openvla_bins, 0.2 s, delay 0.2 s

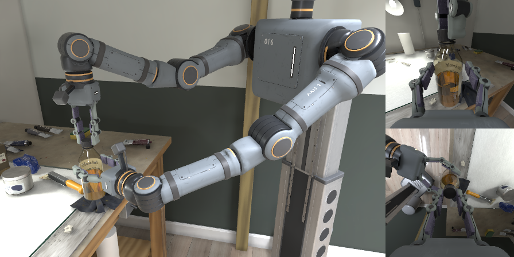R -277 22 775, 0 93 36, -98 -7 18, 28. L -277 99 803, -78 -22 58, 62 -29 73, 72. Camera 1484, 0 -93 -36

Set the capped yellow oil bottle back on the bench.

114 124 138 128 128 128 0 128 128 128 128 129 128 217
